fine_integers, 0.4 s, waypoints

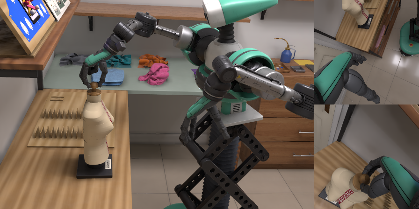R 583 41 369, 1 1 -100, 99 -16 1, 24, tips 14 29 124, 24 68 125, 6 68 125, -10 41 57, -21 41 52. L 338 494 362, -23 27 -93, -60 72 36, 96, tips 15 12 123, 21 -106 124, 4 -106 125, -13 -107 122, -28 -104 102. Base. Camera 843 1387 910, -32 -85 -41, -94 33 6
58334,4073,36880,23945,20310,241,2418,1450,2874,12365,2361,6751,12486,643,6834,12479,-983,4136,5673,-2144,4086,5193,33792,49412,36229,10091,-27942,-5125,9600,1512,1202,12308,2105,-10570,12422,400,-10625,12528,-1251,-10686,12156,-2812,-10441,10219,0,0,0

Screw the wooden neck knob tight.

58263,4193,36833,29160,11684,219,915,1849,4966,11672,2260,5645,12186,606,5651,12070,-1028,4370,5545,-2136,4159,5135,33829,49438,36204,10089,-27940,-5113,9600,1512,1202,12308,2105,-10570,12422,400,-10625,12528,-1251,-10686,12156,-2812,-10441,10219,5,10,0
